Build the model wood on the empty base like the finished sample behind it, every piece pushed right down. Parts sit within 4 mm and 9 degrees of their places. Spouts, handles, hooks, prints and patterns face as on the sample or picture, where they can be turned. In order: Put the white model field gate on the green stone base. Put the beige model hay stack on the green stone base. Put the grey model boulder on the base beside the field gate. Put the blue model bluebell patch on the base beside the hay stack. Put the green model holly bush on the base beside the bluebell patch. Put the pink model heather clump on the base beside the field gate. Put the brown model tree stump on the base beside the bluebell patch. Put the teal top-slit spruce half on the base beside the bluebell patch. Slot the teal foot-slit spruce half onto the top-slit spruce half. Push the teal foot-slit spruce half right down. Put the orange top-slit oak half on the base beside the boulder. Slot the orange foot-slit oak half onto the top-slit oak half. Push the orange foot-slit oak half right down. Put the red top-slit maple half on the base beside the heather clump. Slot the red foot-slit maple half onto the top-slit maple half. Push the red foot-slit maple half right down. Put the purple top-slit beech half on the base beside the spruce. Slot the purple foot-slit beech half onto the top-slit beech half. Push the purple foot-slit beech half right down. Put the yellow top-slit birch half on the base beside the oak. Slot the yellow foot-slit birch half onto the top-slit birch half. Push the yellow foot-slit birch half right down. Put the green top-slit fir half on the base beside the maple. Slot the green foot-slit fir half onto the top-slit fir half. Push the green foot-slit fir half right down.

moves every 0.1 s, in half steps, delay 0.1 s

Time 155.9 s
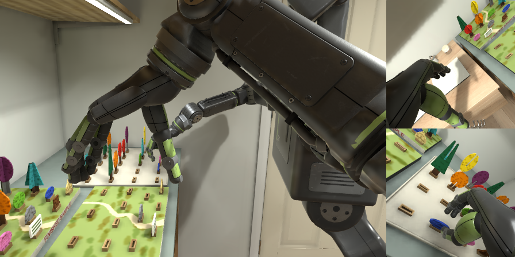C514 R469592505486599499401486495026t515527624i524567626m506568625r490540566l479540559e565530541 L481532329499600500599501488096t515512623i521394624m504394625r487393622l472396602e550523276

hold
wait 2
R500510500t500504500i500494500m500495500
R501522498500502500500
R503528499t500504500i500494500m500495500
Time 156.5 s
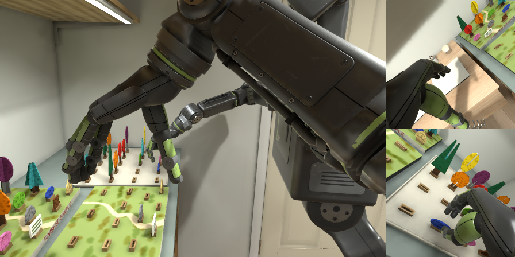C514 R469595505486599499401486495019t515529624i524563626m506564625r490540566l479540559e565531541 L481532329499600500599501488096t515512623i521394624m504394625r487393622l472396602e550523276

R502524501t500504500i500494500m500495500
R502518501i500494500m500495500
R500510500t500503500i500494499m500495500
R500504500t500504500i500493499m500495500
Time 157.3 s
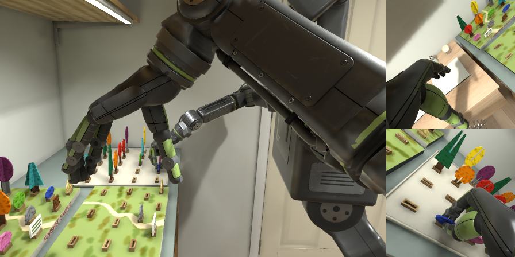C514 R469599505486599499401486496002t515536625i524553626m506553626r490540566l479540559e564532541 L481532329499600500599501488096t515512623i521394624m504394625r487393622l472396602e550523276

R502496501t504528487i496484492m499488492r500500497l500500497
R502482501t506539477i494478488m498482487
R502462496t505537478i493479489m498483489r500500497e504486502
R500444480t504538478i490479490m497482490r500500497l501501498e499480502
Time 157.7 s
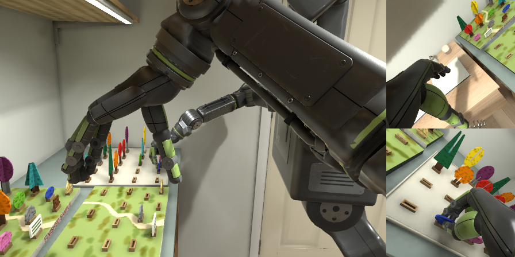C514 R469596505486599499401486496000t515539623i526551625m507552624r490540563l479540557e564531541 L481532329499600500599501488096t515512623i521394624m504394625r487393622l472396602e550523276

R502438461m497482489l501501498
R500446434i493478489r500500497l501501498
R498458413m498481488r500500497l500500498
R497474402501502498500
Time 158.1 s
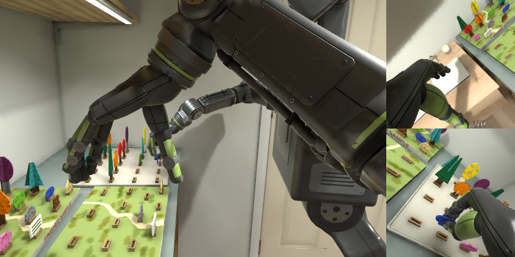C514 R468585492486599499401486496000t515539623i524551626m507552625r490540560l479541554e559529540 L481532329499600500599501488096t515512623i521394624m504394625r487393622l472396602e550523276

R498484398t506537478i493478488r500501497l500500498
R499492396
R498496398e416502462
R498500398498502499500r499501499l500501499e413504454
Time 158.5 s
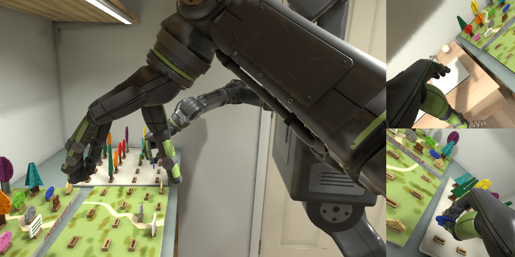C514 R467583470486599500401486497000t514539623i525550625m506552625r490541557l479541552e542530534 L481532329499600500599501488096t515512623i521394624m504394625r487393622l472396602e550523276

R498500398e414504447
R499504403
R501508412t507538478i493479489r500502499
R502516437
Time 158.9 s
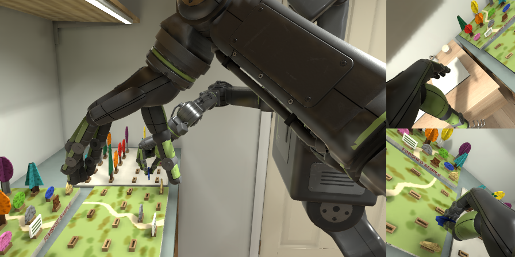C514 R466584449487599499401487498000t514539623i524550625m506552625r490542556l478542552e525532522 L481533329499600500599501488096t515512623i521394624m504394625r487393622l472396602e550523276

R502522468
R502516490
hold
hold
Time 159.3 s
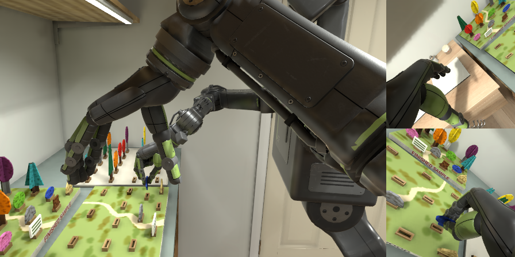C514 R466588444487599499401487498000t514539623i524551626m506552625r490543556l478542551e522534518 L481532329499600500599501488096t515512623i521394624m504394625r487393622l472396602e550523276

R502498501
R502500501500502500500
R501508503495510502500i493478488
R502514505488514503500
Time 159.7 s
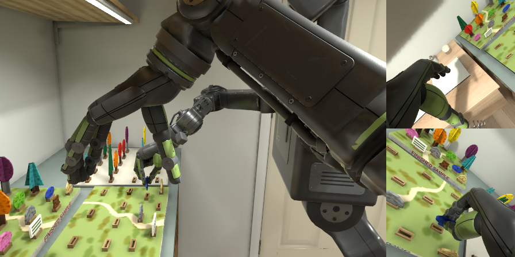C514 R466588444486599498401486501000t514539623i524551626m506552625r490543556l478542551e522535518 L481532329499600500599501488096t515512623i521394624m504394625r487393622l472396602e550523276

R502518505490510502500
R502516505e502506501
R502512501
R502508501
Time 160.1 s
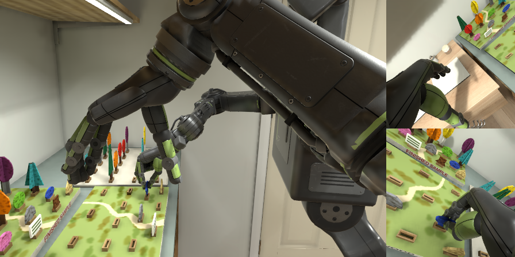C514 R466592445485599494401486506000t514539623i525550625m506552625r490543556l478542551e522538518 L481532329499600500599501488096t515512623i521394624m504394625r487393622l472396602e550523276

R502508501
R502510501
R502512501
R504516502
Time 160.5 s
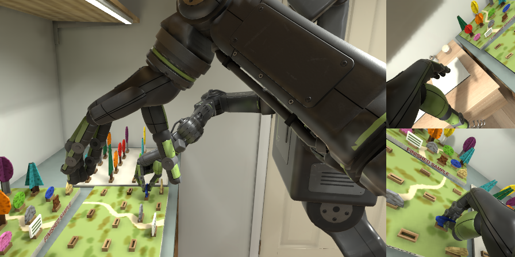C514 R466594444485599494401485506000t514539623i525550625m506552625r490543556l478542551e522539518 L481532329499600500599501488096t515512623i521394624m504394625r487393622l472396602e550523276

R504522502
R506528501
R504528500i493480490
R504528500
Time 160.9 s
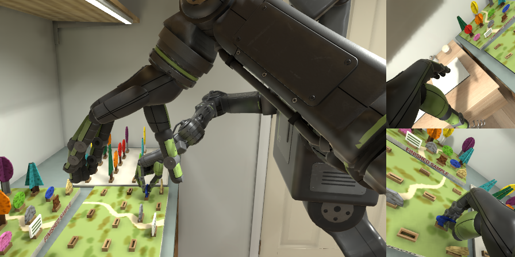C514 R466595445483598494402484506000t514539623i525550625m506552625r490543556l478542551e523540518 L482532329499600500599501488096t515512623i521394624m504394625r487393622l472396602e550523276

hold
Rt506537478i493478488
R504514502t505529486i495484492m499486492
R502508501t502511497i498494498m500495498
R502500501t500499500i500501500m500501500
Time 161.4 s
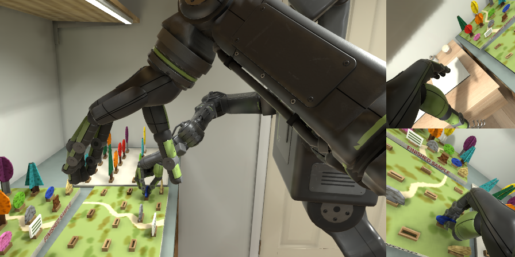C514 R466596445484599494401485506000t514539623i525551626m507553625r490543556l478542551e523541518 L482532329499600500599501488096t515512623i521394624m504394625r487393622l472396602e550523276

R502498501t500497500i500503500m499503500
R502496501t500495500i500505500m500505500
R502480501t501486500i499518499m500514500r500498504l500499502
R500460504i500515499m500512500r500499504l501498505e498474504
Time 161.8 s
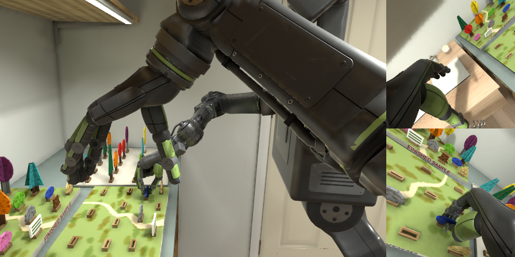C514 R466596444486599494401486506006t514535624i524555626m506557625r490543556l478542551e523540518 L481533329499600500599501488096t515512623i521394624m504394625r487393622l472396602e550523276

R498448519t501493500i499510499m500508500r500498507l500499504e509466515
R494450537e521464525
R487462562502498501500i500499500r500500504l500500502
R480478586r500500502
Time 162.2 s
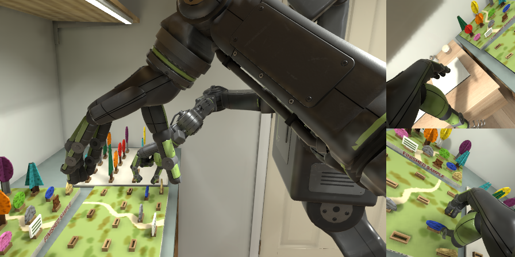C514 R465586449485599495401485505027t515525624i524568625m506567625r490540563l478540556e527533523 L481532329499600500599501488096t515512623i521394624m504394625r487393622l472396602e550523276

R476490599503496499500r500500502l500500502
R477496602l500500502
R478498600502496501500r500500502
R476498599502496501500
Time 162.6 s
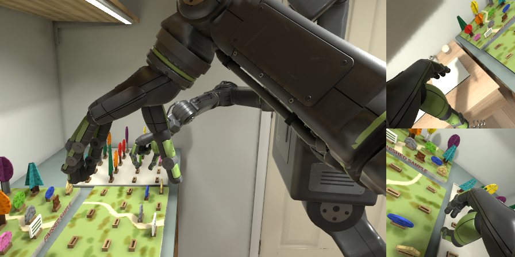C514 R460584470486599496401486503027t515526624i524567625m506567625r490541565l478540558e540531533 L481532329499600500599501488096t515512623i521394624m504394625r487393622l472396602e550523276

R476498601502496501500l501499501e545486523
R476496601502496501500
R476498599
R476498599502498501500
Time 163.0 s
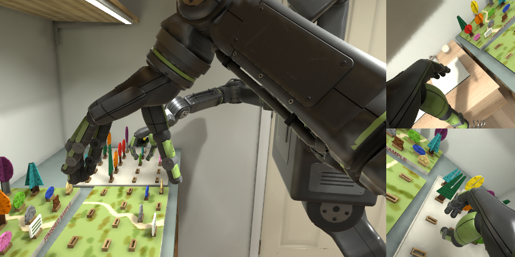C514 R455584492486599497401486499027t515526624i524567625m506567625r490541566l479539559e549529537 L481532329499600500599501488096t515512623i521394624m504394625r487393622l472396602e550523276

R476498599504496502500
R476498599504496502500
R478504596
R480510586503498499500
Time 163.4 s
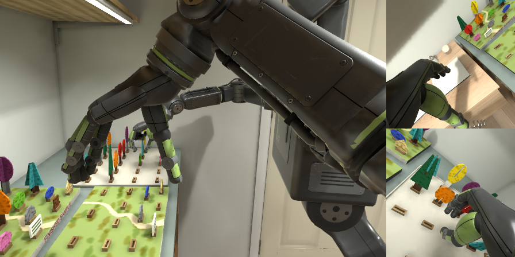C514 R449584514486599498401486497027t515526624i524567625m506567625r490541566l479539560e552529538 L481532329499600500599501488096t515512623i521394624m504394625r487393622l472396602e550523276

R488518559e490500498
R493524530502498501500
R499516511
hold
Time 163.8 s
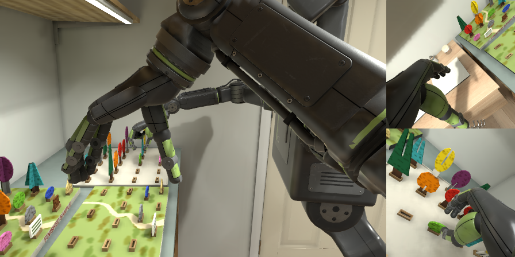C514 R447589525486599499401486496027t515526624i524567625m506567625r490541566l479539560e551530537 L481532329499600500599501488096t515512623i521394624m504394625r487393622l472396602e550523276

R502498501
hold
hold
R503508497500498500500t500503500i500496500m500496500
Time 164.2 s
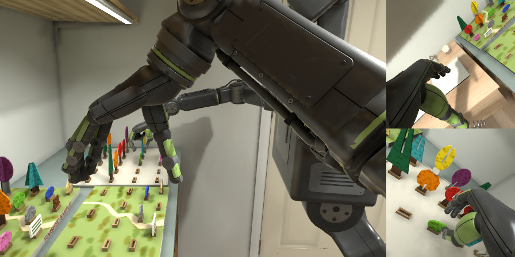C514 R447589525486599499401486496027t515526624i524567625m506567625r490541566l479539560e551530537 L481532329499600500599501488096t515512623i521394624m504394625r487393622l472396602e550523276

R505520498
R505526498500498500500m500496500
R504524500t500503500i500496500m500496500
R503516499i500496500m500496500
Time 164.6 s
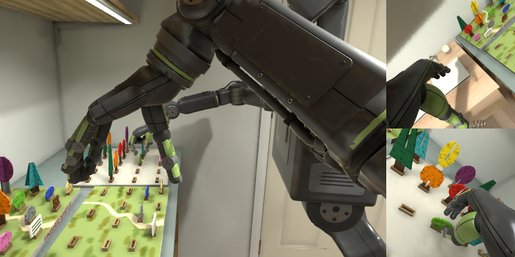C514 R447594525486599499401486494019t515529624i524563625m506562625r490541566l479539560e550531537 L481532329499600500599501488096t515512623i521394624m504394625r487393622l472396602e550523276

R502510501t500503500m500496500
R502504501t500503500i500496500m500496500
Ri500496500m500496500
R501498498t500503500i500496500m500496500
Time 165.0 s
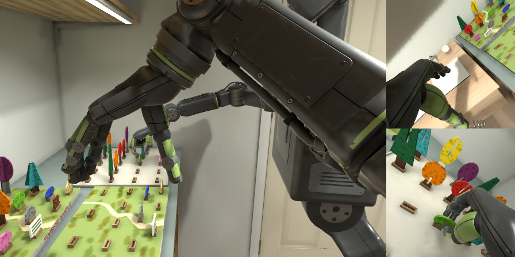C514 R447596525486599499401486494010t516532624i524558625m506557625r490541566l479539560e550532537 L481532329499600500599501488096t515512623i521394624m504394625r487393622l472396602e550523276

Ri500496500m500496500
Rt499503500i500496500m500495500
R502496501t499503500i500496500m500495500
R503482499i499498499m500499499
